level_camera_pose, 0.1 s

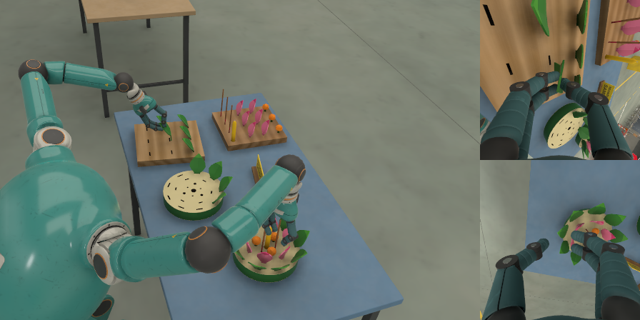R 179 996 872, 0 100 -1, -61 1 79, 34, tips 0 -26 146, 12 25 147, -12 25 147. L -218 1149 1538, 55 83 8, 83 -56 7, 0, tips 0 6 145, 12 -8 146, -12 -7 147. Base. Camera 2024, 5 65 76, 100 -8 0
R545749468500600499439501579034t500500500i500500500m500500500 L445787634555583508583444507000t500500500i500500500m500500500 B500500500

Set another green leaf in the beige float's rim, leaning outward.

R545749468500600499439501579033 L451784622550586494585450482000t500491495i500507497m500509496
